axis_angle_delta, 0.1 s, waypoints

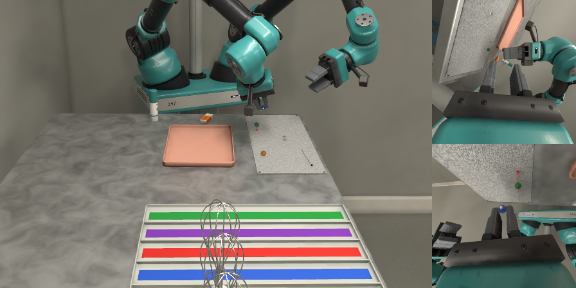R 667 -53 86, -35 48 -80, -49 -82 -29, 13. L 696 97 136, 6 -89 -45, 14 -44 89, 28. Camera 1882 -696 559, -84 35 -41, 38 93 1

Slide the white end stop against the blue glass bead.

right position: 0.9 1.7 -1.9; rotation: -0.79 0.34 -0.51 8.9; gripper: 0.0
left position: 0.0 0.0 0.0; rotation: -0.25 0.52 0.82 0.7
